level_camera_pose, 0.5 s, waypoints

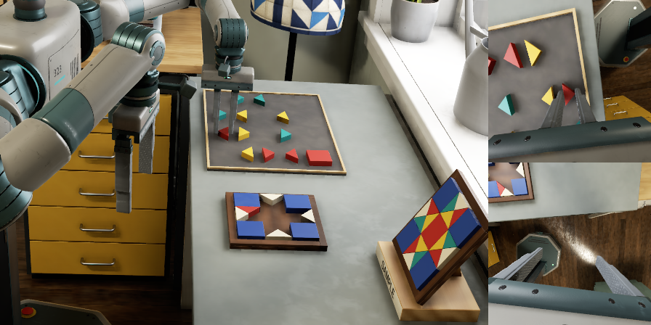R -133 739 1232, 0 100 0, -16 0 -99, 128. L 22 938 1879, 0 100 0, -100 0 -2, 27. Camera 967, 4 48 88, 100 -8 0
R467685558500600500484500401128 L505734720500600500400500498027

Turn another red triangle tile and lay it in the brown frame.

L508727714500600500400500507022
